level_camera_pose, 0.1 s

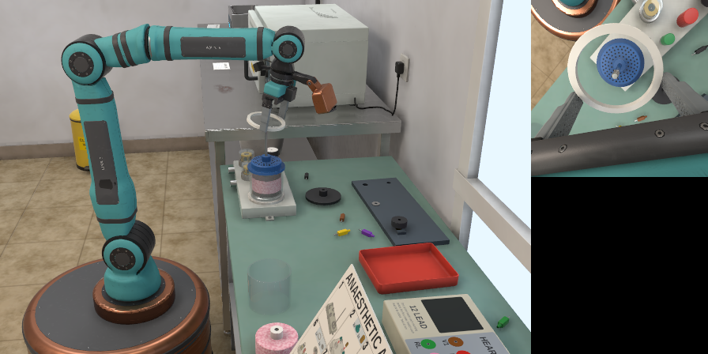R 15 571 1644, -19 98 9, 45 0 89, 106. Base. Camera 849, 0 41 91, 100 1 0
R504643661481598509545500589106 B500500500

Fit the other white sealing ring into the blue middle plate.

R504656661481598509545500590103
